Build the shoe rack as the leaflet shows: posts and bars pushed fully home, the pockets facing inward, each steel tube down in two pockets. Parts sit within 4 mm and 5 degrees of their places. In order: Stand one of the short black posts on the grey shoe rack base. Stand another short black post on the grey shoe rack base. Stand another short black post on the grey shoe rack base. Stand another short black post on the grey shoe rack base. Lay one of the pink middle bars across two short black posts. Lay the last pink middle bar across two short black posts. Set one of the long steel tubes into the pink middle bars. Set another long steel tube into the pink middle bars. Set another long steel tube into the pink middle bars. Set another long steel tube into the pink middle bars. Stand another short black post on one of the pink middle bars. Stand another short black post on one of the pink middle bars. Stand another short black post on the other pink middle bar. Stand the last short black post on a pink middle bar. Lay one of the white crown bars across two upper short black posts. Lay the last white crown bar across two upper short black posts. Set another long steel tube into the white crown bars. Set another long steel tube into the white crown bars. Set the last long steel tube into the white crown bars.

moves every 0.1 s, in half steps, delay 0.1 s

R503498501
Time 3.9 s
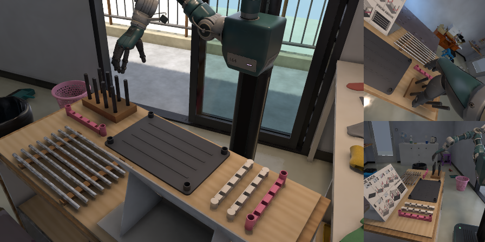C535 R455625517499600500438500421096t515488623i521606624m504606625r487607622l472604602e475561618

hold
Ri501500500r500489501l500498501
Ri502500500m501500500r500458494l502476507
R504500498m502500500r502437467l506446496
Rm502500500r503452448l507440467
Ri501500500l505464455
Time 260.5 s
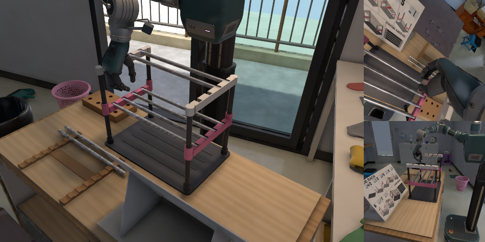C535 R457616460525591532441541430019t515530625i524564626m507564625r490540566l479539560e424547536

R415576489500498500500e478556506
R417576488e482556504
R417580488e488552499
R422584488500500500500
R431590490
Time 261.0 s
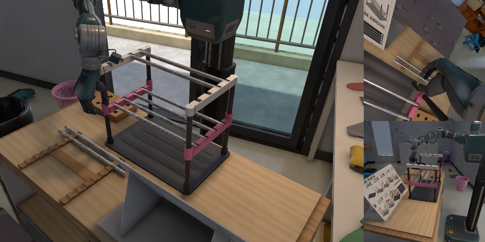C535 R435636457526591533443542430019t515530625i524564626m507564625r490540566l479539560e419560537

R439596493500500500500
R449600495
R458602495e511568481
R471592498e514558482
R482570500e513546485
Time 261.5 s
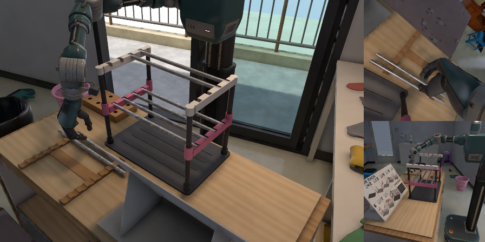C535 R419661455527590534443543430019t515530625i524564626m507564625r490540566l479539560e419576534

R491544500498500501500e509534491
R498526501e507524490
R500512500
R503504501500500500500
R503498501
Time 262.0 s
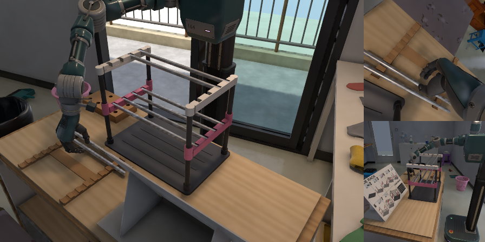C535 R416672455527590533443543430019t515530625i524564626m507564625r490540566l479539560e421584532

hold
hold
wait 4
R506506504
R507514506
R509522509
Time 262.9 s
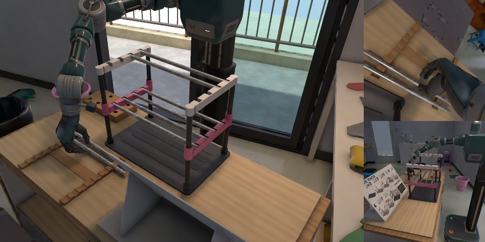C535 R416673455527590533443543430019t515530625i524564626m507564625r490540566l479539560e421584532

R510526511
R512526512
R511524510
R510516507
R507510506
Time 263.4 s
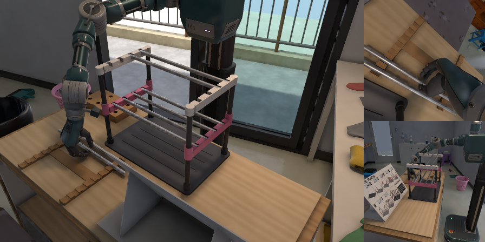C535 R418679457527590534443543430019t515530625i524564626m507564625r490540566l479539560e421587533

hold
hold
hold
R504502503t500506500i500495500m500495500
hold
R504502503t500505500i500495500m500495500
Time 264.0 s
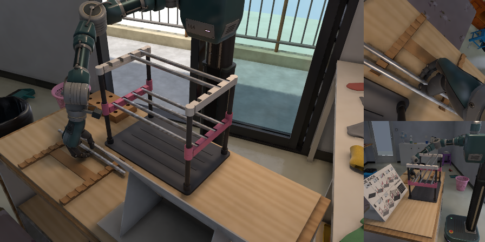C535 R418680458527590533443543430013t515533625i524560625m507561625r490540566l479539560e421588533

Rt501500500i499500500m500494500
Rt500502500i500499500m500499500
Rt501507498i500498499m499499499r500500499l500500499
Rt501508498r500500497l500500498
Rt500508498i500497500m500498499l501500497
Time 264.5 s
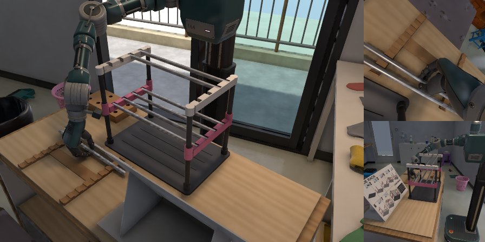C535 R418681458527590534443543430010t515534625i524558625m506559626r490540565l478539559e421588533

Rm500497499r500500497
hold
Rr500501498l500501498
R503496501
R503480501
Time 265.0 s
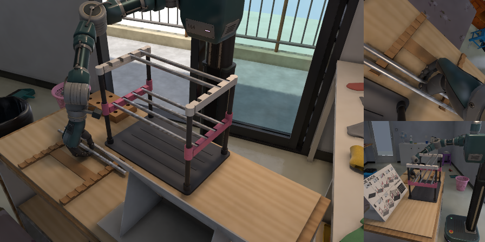C535 R418681458527590533443543430009t515534625i524557626m506558626r490541561l479540555e421588533

R503460501e494476501
R504432498e490458507
R505414497e489450510
R509396491e492444506
R516388486e497442504
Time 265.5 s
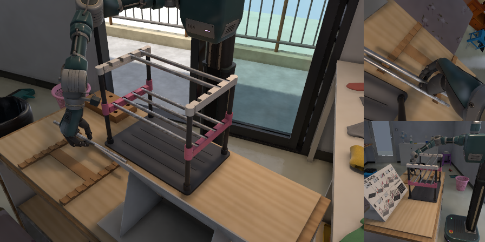C535 R419666458527590533443543430009t514534625i524558626m506559626r490541561l479540555e419580535

R520384482e503444496
R526386481e507446492
R532388478e513446490
R538388478500500500500
R545390479
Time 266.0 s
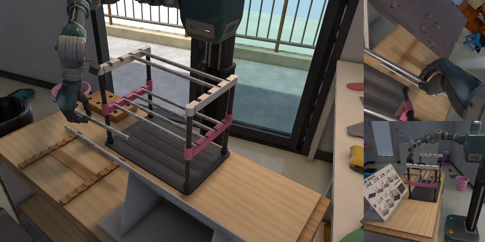C535 R424638453527591533443542430009t514534625i524558626m506559626r490541561l479540555e419565535

R550392479498500501500i499496498
R557396484
R563400488499500503500e525448488
R573406495499500503500e528444489
R580412502498500501500e528444494
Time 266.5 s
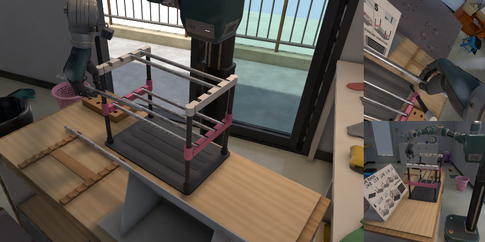C535 R438611448526591532442541429009t514534625i524558625m506559626r490541561l479540555e424552533

R590424513498500501500e523452498
R595436519496500502500e522456501
R606458528
R611476534499500503500
R611494539499500503500
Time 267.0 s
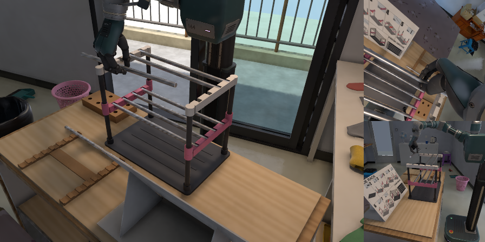C535 R461596452525592529442538428009t514534625i524558625m506559626r490541561l479540555e430539533

R604506538e523478492
R583508532
R560508525500500500500
R536504516
R519502509
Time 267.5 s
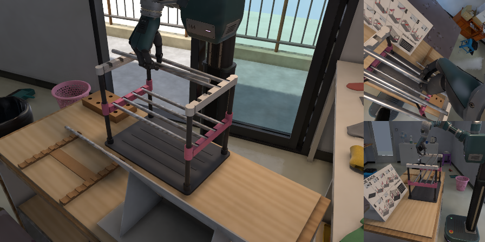C535 R482597460523593528441536428009t514534625i524558625m506559626r490541561l479540555e436533531

R510500502
hold
Rt502506498i499497499
hold
hold
